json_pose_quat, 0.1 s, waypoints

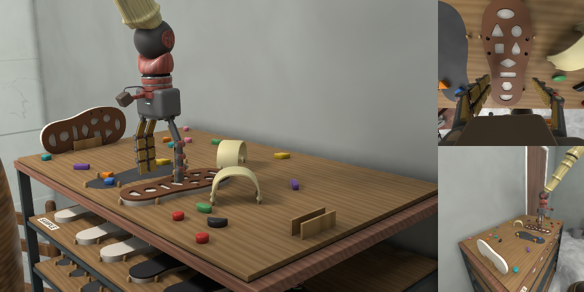R 567 57 65, 0 0 -100, -5 -100 0, 99. Base. Camera -96 -752 369, 70 67 -24, 69 -72 -3
{"arm": {"position": [0.567, 0.057, 0.065], "rotation": [0.002, 1.000, -0.026, 0.001], "gripper": 0.099}, "base": [0.000, 0.000, 0.000]}

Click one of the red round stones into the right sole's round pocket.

{"arm": {"position": [0.529, -0.010, 0.083], "rotation": [0.002, 0.998, 0.060, 0.002], "gripper": 0.059}}
